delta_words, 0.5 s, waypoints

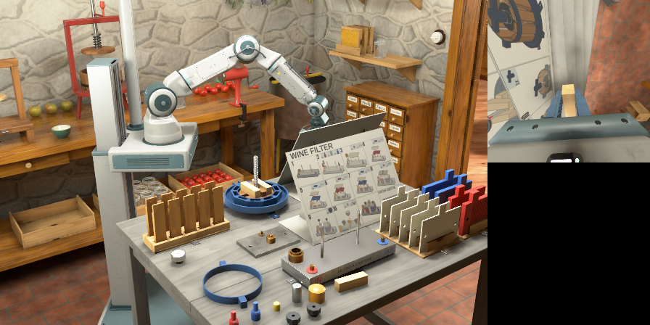R 309 829 2149, 16 98 13, -63 0 78, 23. Base. Camera 882, -1 37 93, 100 2 0

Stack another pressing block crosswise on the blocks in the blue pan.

R left 129 up 90 near 122 cw 3 close 10
